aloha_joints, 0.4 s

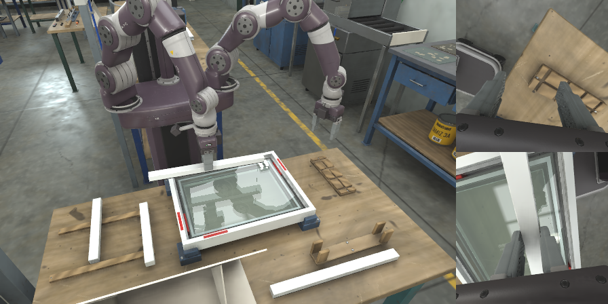R joints -35 25 21 107 -2 27 -45, 358 14 151, 0 -2 -100, -99 15 0, 25. L joints 50 37 19 95 0 29 -124, 324 507 119, 1 1 -100, 96 29 1, 73. Torso joints 771. Base. Camera 1036 -189 741, -73 30 -61, 39 92 -1
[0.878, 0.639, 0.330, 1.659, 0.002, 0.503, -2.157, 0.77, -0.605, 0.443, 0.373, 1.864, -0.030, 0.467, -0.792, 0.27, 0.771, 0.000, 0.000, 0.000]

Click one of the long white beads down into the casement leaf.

[0.879, 0.639, 0.330, 1.659, 0.003, 0.503, -2.158, 0.77, -0.638, 0.461, 0.372, 1.845, -0.013, 0.466, -0.835, 0.00, 0.771, 0.000, 0.000, 0.000]
